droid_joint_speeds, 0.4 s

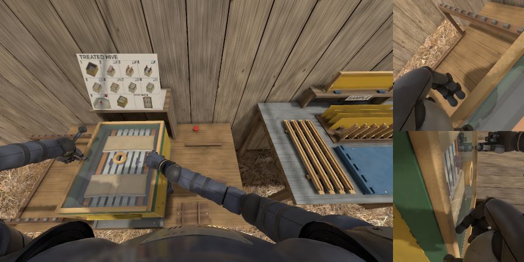R joints 19 -3 -68 73 -18 -26 -19, 450 211 318, 75 9 -65, -3 99 10, 21, tips 15 22 124, 15 73 126, 6 44 71, -10 40 62, -21 39 56. L joints 71 69 -121 76 48 -45 117, 441 606 319, 0 -8 -100, -28 -96 8, 36, tips 14 -21 124, 23 -74 125, 6 -71 125, -10 -41 62, -21 -39 56. Torso joints 875. Base. Head 0 54. Camera 123 1 1009, 58 0 -81, 0 -100 0

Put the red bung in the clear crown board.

[0.19, 0.11, -0.21, 0.28, 0.11, -0.28, 0.17, 0.78, 0.000, 0.000, 0.000, 0.000, 0.000, 0.000, 0.000, -0.001, 0.002, 0.000, 0.000, 0.007, -0.001, -0.001, 0.003, 0.19, 0.18, 0.03, 0.22, 0.02, -0.17, -0.14, 0.64, 0.003, -0.001, 0.000, 0.000, 0.000, 0.000, 0.000, 0.000, 0.000, 0.000, 0.000, 0.005, 0.001, 0.001, 0.006, -0.001, 0.000, 0.000, 0.000, 0.00, 0.00]
